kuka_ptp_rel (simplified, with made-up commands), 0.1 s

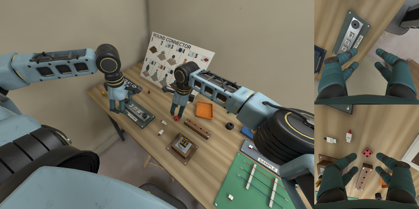R joints 86 -12 -95 53 90 -85 61, 490 107 878, -1 -1 -100, 100 5 -1, 42, tips 18 -29 131, 19 29 131, -19 30 131, -19 -29 131. L joints -21 97 24 133 97 -88 62, 347 314 950, 0 0 -100, -96 -29 0, 40, tips 18 28 131, 19 -28 131, -19 -28 131, -19 28 131. Torso joints 659. Base. Camera 122 38 1355, 57 29 -77, 45 -89 0

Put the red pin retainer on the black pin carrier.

R: PTP_REL {A1 -0.17, A2 -0.21, A3 0.09, A4 -0.50, A5 0.04, A6 -0.12, A7 -0.32}
R: GRIP(41.8)
L: GRIP(39.2)
